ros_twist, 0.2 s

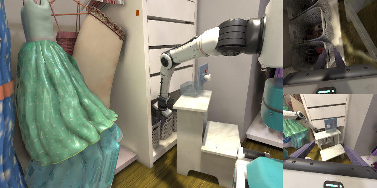R 410 -61 733, 23 89 -39, 92 -34 -22, 128. L 428 676 302, 38 28 -88, -17 -91 -37, 32. Camera -553 204 844, 81 52 -28, 52 -85 -5

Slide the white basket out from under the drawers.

right_twist: {linear: {x: 0.000, y: 0.000, z: 0.000}, angular: {x: 0.00, y: 0.00, z: 0.00}}
right_gripper: {position: 0.128}
left_twist: {linear: {x: 0.008, y: 0.065, z: 0.074}, angular: {x: 0.31, y: 0.12, z: -0.08}}
left_gripper: {position: 0.032}
